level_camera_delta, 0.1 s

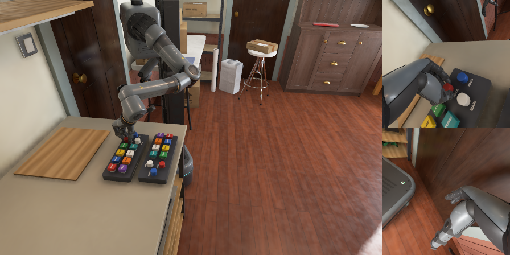R -395 900 1676, 23 97 8, -90 25 -35, 96, tips 17 -13 122, 29 106 123, 6 107 125, -18 107 121. L -279 617 788, 0 100 -1, 80 0 -60, 16, tips 17 -31 123, 25 -64 124, 6 -64 124, -13 -42 56. Base. Camera 1468, 0 58 82, 100 -1 0

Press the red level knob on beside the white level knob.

R500500500 L500502500500500500485t501489497i499506498m500506498r500500500 B500500500
